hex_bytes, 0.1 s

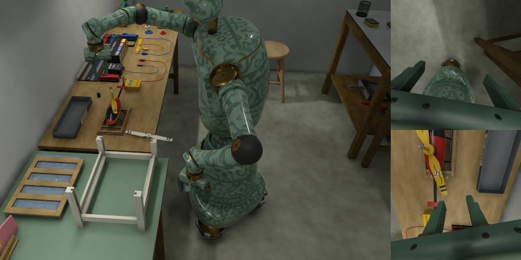R -411 810 1341, 0 100 0, -97 0 -25, 38. L 20 1102 884, 1 100 0, -88 1 47, 110. Base. Camera 1768, 1 65 76, 100 -2 0

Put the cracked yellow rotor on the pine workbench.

95079080D8077FF7DFA6F800800800800800800010800800800
